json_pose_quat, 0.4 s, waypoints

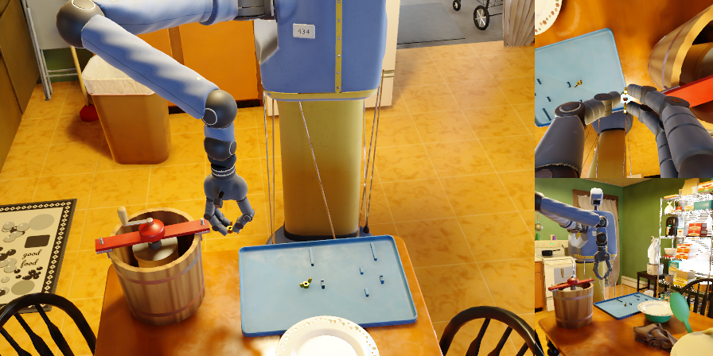R 708 -247 263, 1 1 -100, -18 -98 -1, 7, tips 0 -16 176, 15 13 177, -15 14 178. Base. Camera 1951 -16 1436, -77 -8 -63, -6 100 -5
{"arm": {"position": [0.708, -0.247, 0.263], "rotation": [0.004, -0.996, 0.092, -0.007], "gripper": 0.007, "thumb": [0.000, -0.016, 0.176], "index": [0.015, 0.013, 0.177], "middle": [-0.015, 0.014, 0.178]}, "base": [0.000, 0.000, 0.000]}

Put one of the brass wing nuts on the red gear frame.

{"arm": {"position": [0.678, -0.317, 0.317], "rotation": [0.002, -0.977, 0.215, 0.000], "gripper": 0.000, "thumb": [0.000, -0.010, 0.173], "index": [0.015, 0.008, 0.176], "middle": [-0.015, 0.010, 0.176]}}
